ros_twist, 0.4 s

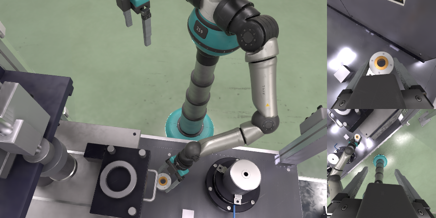R 339 -2 636, 0 0 -100, 0 -100 0, 80. L 472 285 90, 61 -3 -79, -7 -100 -1, 69. Camera 592 442 1150, -28 -36 -89, -79 61 0

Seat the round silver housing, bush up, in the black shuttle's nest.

right_twist: {linear: {x: 0.000, y: 0.000, z: 0.000}, angular: {x: 0.00, y: 0.00, z: 0.00}}
right_gripper: {position: 0.080}
left_twist: {linear: {x: -0.047, y: 0.036, z: 0.222}, angular: {x: 0.00, y: -0.02, z: 0.06}}
left_gripper: {position: 0.059}
